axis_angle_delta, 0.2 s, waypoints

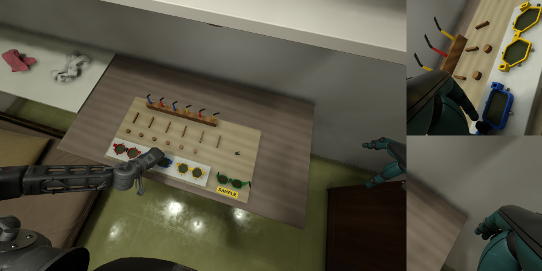R 449 -410 341, 0 0 -100, 100 0 0, 96, tips 15 -12 123, 21 106 124, 4 106 125, -13 107 122. L 325 278 50, 19 26 -95, -84 54 -2, 11, tips 15 -28 124, 16 -65 125, 6 -43 73, -10 -41 65. Base. Head 17 69. Camera 213 16 822, 35 11 -93, 30 -96 0

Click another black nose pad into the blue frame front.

right position: 0.0 0.0 0.0; thumb: 0.0 0.0 0.0
left position: -0.3 0.6 0.9; rotation: -0.80 0.60 0.01 8.5; gripper: 0.6; thumb: 0.0 -0.3 -0.1; index: 0.0 0.4 -0.1; middle: 0.0 0.0 -0.1; ring: 0.0 0.0 -0.1
